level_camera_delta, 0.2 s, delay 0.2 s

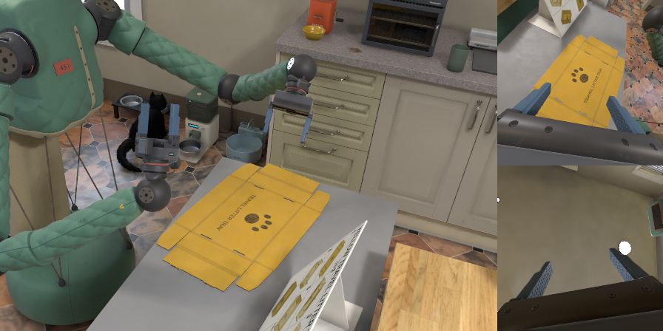R -178 632 1146, 3 -85 53, -74 34 58, 100. L 153 796 1331, -23 70 -68, -96 -7 25, 100. Camera 1010, 3 57 82, 100 -6 0

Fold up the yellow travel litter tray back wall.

R512531527473506477500 L503520473509505495500
